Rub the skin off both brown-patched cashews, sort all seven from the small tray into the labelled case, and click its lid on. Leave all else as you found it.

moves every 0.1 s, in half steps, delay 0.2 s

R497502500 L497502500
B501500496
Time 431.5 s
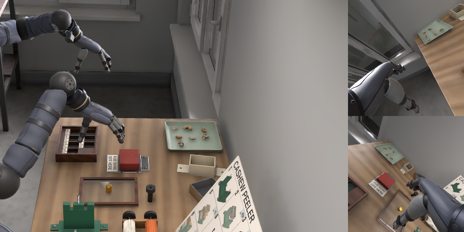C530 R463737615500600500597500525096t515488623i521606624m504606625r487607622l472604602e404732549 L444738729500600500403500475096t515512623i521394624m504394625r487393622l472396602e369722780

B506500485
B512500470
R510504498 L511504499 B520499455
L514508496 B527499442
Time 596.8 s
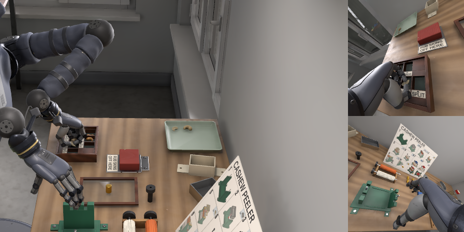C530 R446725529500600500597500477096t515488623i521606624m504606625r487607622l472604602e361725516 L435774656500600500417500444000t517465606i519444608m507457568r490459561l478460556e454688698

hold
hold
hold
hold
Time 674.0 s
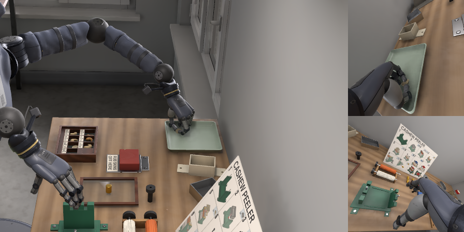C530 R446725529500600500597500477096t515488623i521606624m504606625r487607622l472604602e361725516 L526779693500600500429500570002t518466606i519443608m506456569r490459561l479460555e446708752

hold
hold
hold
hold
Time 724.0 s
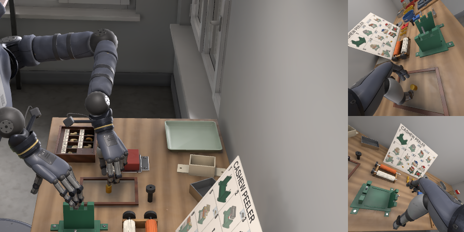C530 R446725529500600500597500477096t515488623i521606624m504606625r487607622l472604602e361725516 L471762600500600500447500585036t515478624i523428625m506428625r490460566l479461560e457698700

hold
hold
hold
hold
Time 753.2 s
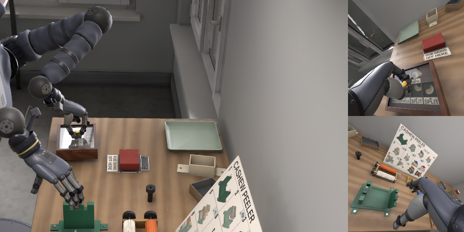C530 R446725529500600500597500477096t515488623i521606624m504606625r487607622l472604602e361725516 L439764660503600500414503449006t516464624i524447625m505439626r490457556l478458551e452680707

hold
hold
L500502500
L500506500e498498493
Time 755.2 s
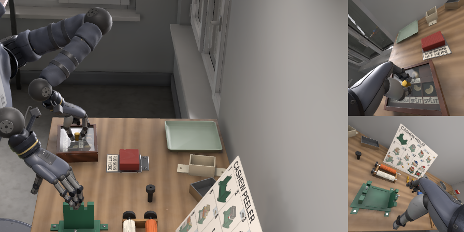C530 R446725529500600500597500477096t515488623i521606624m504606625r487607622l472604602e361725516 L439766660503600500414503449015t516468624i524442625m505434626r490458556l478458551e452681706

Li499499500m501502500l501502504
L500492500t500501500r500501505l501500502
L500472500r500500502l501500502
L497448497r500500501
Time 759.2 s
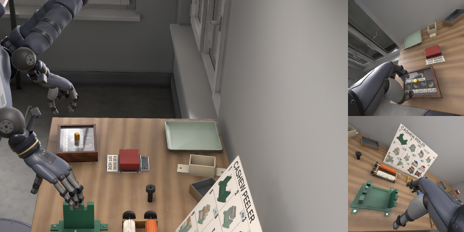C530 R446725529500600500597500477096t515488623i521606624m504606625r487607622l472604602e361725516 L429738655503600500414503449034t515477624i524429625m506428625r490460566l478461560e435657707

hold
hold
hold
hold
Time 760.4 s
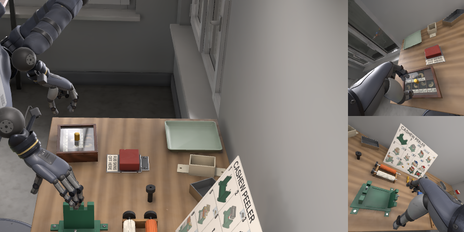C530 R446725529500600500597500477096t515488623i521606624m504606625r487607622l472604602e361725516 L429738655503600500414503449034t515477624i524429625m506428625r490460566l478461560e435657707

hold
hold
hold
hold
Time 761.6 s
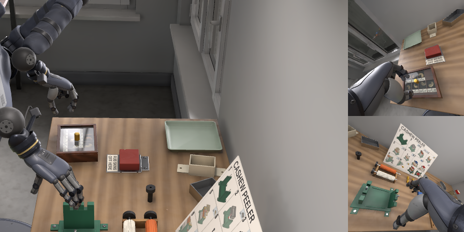C530 R446725529500600500597500477096t515488623i521606624m504606625r487607622l472604602e361725516 L429738655503600500414503449034t515477624i524429625m506428625r490460566l478461560e435657707

hold
hold
hold
hold
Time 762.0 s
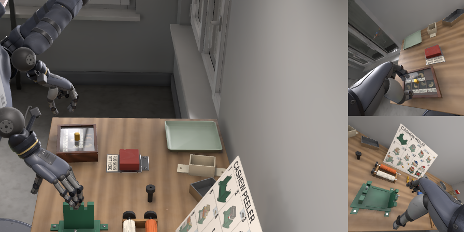C530 R446725529500600500597500477096t515488623i521606624m504606625r487607622l472604602e361725516 L429738655503600500414503449034t515477624i524429625m506428625r490460566l478461560e435657707

hold
hold
hold
hold
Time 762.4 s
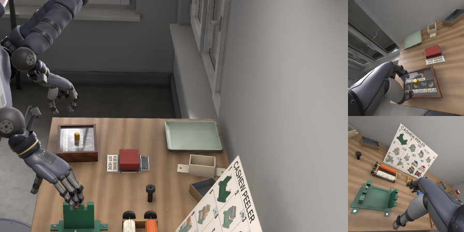C530 R446725529500600500597500477096t515488623i521606624m504606625r487607622l472604602e361725516 L429738655503600500414503449034t515477624i524429625m506428625r490460566l478461560e435657707

hold
hold
hold
hold
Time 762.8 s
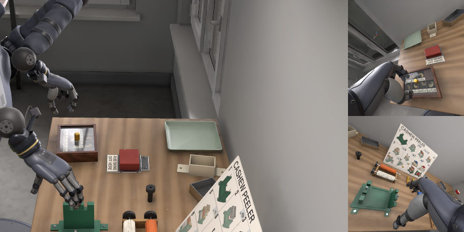C530 R446725529500600500597500477096t515488623i521606624m504606625r487607622l472604602e361725516 L429738655503600500414503449034t515477624i524429625m506428625r490460566l478461560e435657707

hold
hold
hold
hold
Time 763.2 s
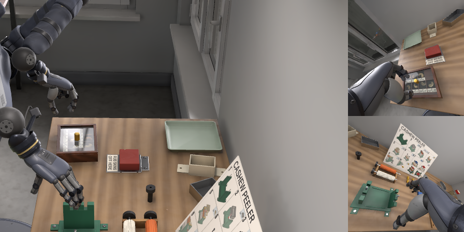C530 R446725529500600500597500477096t515488623i521606624m504606625r487607622l472604602e361725516 L429738655503600500414503449034t515477624i524429625m506428625r490460566l478461560e435657707

hold
hold
hold
hold
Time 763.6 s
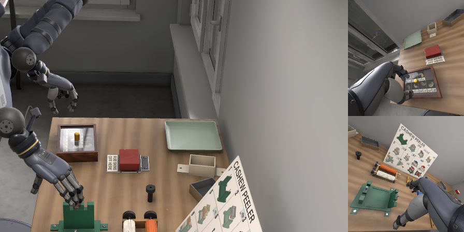C530 R446725529500600500597500477096t515488623i521606624m504606625r487607622l472604602e361725516 L429738655503600500414503449034t515477624i524429625m506428625r490460566l478461560e435657707

hold
hold
hold
hold
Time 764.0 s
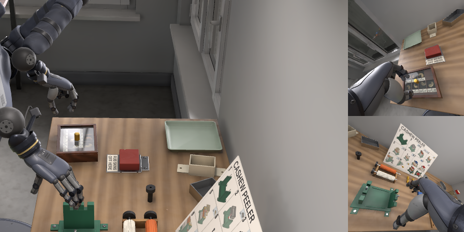C530 R446725529500600500597500477096t515488623i521606624m504606625r487607622l472604602e361725516 L429738655503600500414503449034t515477624i524429625m506428625r490460566l478461560e435657707

done
